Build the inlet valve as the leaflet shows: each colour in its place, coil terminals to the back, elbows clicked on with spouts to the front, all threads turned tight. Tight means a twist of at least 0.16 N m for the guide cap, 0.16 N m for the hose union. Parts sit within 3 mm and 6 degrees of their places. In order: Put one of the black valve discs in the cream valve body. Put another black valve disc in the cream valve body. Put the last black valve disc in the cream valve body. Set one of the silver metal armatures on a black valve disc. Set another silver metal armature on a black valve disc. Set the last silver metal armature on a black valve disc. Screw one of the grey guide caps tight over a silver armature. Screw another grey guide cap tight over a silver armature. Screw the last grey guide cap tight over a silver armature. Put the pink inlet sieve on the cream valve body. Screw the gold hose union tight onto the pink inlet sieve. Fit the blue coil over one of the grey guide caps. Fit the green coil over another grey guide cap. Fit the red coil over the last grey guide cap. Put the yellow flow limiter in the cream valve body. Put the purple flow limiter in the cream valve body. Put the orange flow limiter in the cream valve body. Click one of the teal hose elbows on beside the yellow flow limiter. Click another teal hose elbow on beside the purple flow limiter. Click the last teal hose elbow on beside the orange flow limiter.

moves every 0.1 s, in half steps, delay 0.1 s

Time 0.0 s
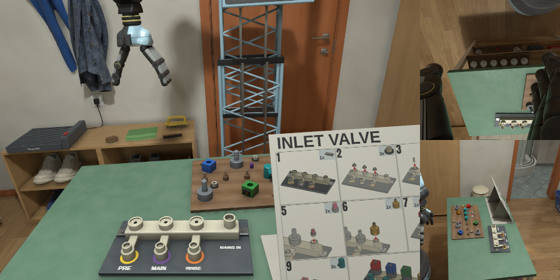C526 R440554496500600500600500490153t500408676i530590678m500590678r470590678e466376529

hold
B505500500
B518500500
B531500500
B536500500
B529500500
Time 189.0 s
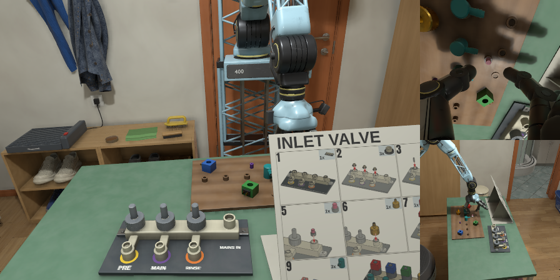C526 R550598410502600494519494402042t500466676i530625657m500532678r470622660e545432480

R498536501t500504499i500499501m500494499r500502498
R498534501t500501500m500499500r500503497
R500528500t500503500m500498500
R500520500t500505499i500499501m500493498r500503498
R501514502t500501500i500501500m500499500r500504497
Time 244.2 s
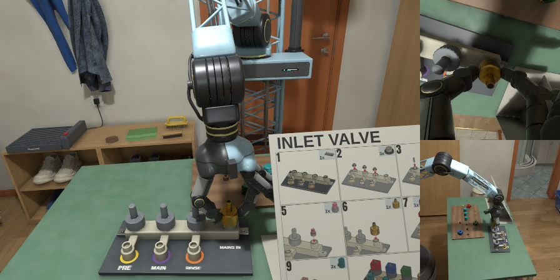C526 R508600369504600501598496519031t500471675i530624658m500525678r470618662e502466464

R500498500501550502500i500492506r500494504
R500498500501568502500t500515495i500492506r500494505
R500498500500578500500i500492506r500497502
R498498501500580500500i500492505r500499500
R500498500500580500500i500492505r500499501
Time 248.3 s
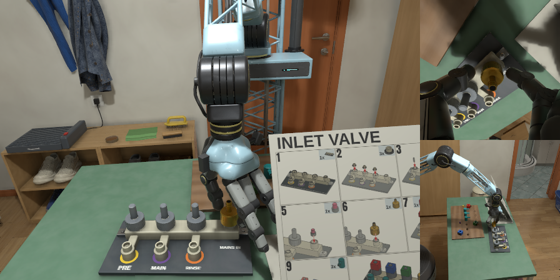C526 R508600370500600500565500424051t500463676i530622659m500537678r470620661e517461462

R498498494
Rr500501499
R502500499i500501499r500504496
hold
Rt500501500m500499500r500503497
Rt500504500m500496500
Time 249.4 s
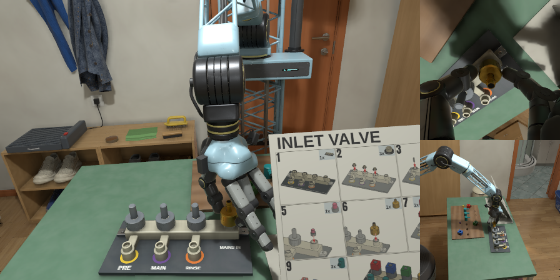C526 R507600369503600498566496425039t500468675i530624657m500530678r470621660e515461463

Rt500504500m500496500
Rt500504500m500496500
Rt500499500m500500501
Rt500505499i500498502m500491498r500502498
Rt500511497i500495504m500482494r500499501
R500500500500502500500t500516495i500493506m500475490r500495504
R500500500500516500500i500492506m500477491r500493506
R500500500500534500500t500516495i500492506m500475491r500492506
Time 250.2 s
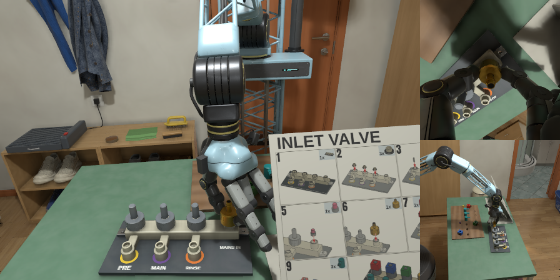C526 R507601369503600498564497423029t500472675i530619661m500525678r470617663e515461463

R500500500500548500500i500492506r500493505
R500500500500554500500i500492505r500495503
R500500500500552500500i500492505
R503500500500546500500i500492505m500474490r500501499
R506500501500536500500i500492504
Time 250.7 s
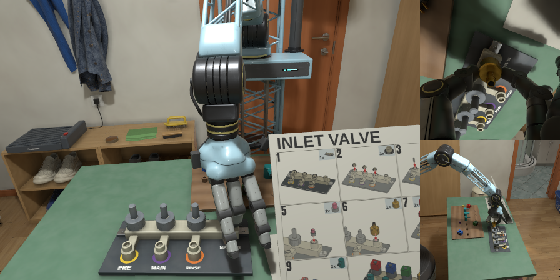C526 R506600369501600497526497404030t500472676i530607669m500525678r470604673e520460461

R508500501500530500500i500492504
R510500500502532499500i500493504
R510500500502538499500
R510500500500536500500i500495503
R507500499500528500500
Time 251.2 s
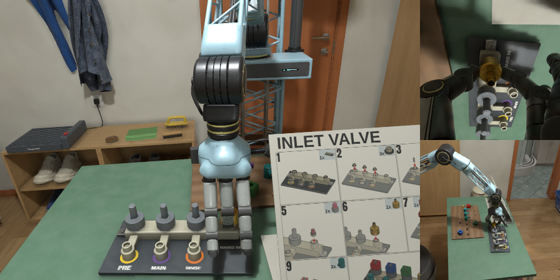C526 R506600369500600497495497400029t500472676i530597675m500525678r470603673e525460460

R506500498500516500500
hold
hold
R504500499499514498500
R504500499500530500500
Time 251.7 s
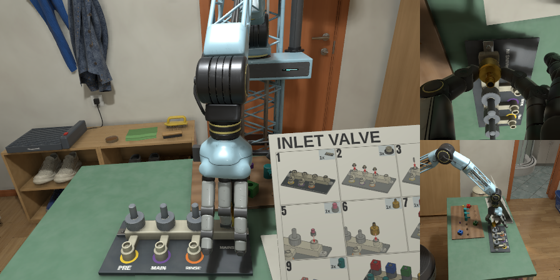C526 R507600369500600497484497401029t500472676i530595676m500525678r470603673e527460460

R504500499500536500500
R503500498500534500500
R502500499500522500500
hold
R500500500
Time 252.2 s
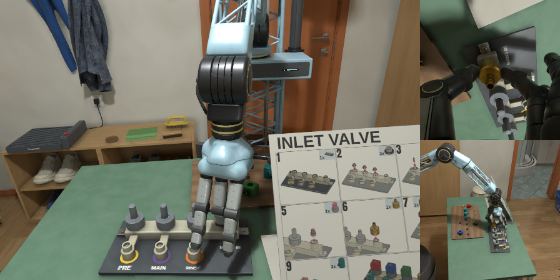C526 R507600369499600497461497408031t500471676i530595676m500525678r470603673e531460459

hold
Rt500513496m500481494r500504497
Rt500505499m500493498r500502499
Rt500499500m500500501r500501500
Rm500501500
Rt500499500
Rm500500499r500499500
Rt500498499i500506497m500503499r500504498
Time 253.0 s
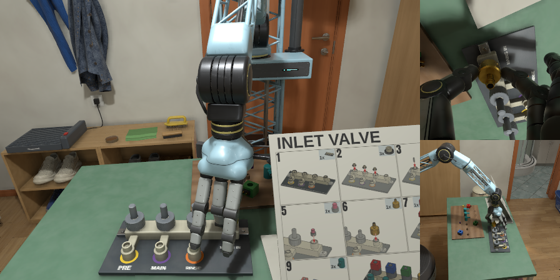C526 R507600369499600497460497408036t500469676i530595676m500528678r470603673e531460459

Rt500493499i500514493m500507499r500510493
Rt500492500i500517491m500508500r500515490
Rt500495500i500516490m500505500r500515489
R498496501i500514490r500512491
R493478508i500512491r500507494
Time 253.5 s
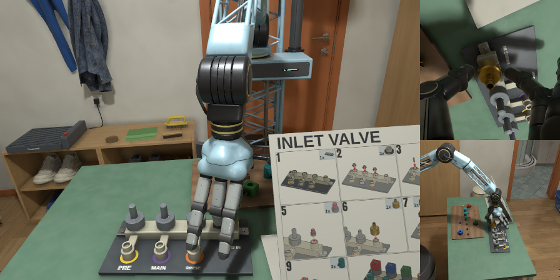C526 R507600369499600497460497409050t500462676i530613666m500535678r470618663e531460459

R486458518500502500500t500501500i500509493r500504496
R469452545500504500500i500505495r500504496
R450462569500506500500r500505496
R441472587500508500500i500502498
R444478594500506500500i500503497r500504496
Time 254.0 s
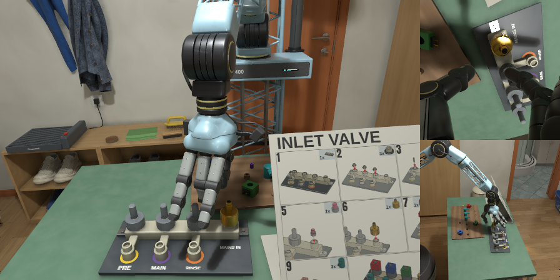C526 R499591380499600496457496410049t500463676i530620661m500535678r470623659e529450466

R455484598500506500500i500503497r500501499
R464488601500506500500i500505496
R478492606502506499500
R492496607503504500500i500505496
R506502609503506500500i500504496
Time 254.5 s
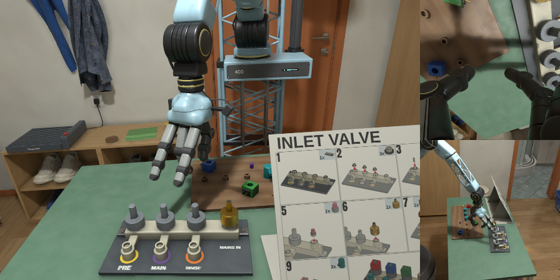C526 R489587407499600495452495413049t500463676i530622659m500535678r470625657e523435481

R518508608501506502500i500502498
R526516602500506500500
R531526595502506499500
R525536572503506500500
R517540545503504500500
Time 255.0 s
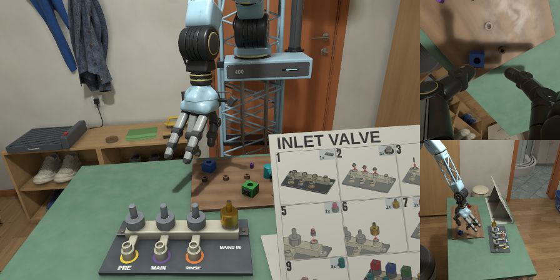C526 R495592435498600495447495416049t500463676i530625656m500535678r470625657e525425493

R509526521
R501508507500502500500
hold
R502500499
hold
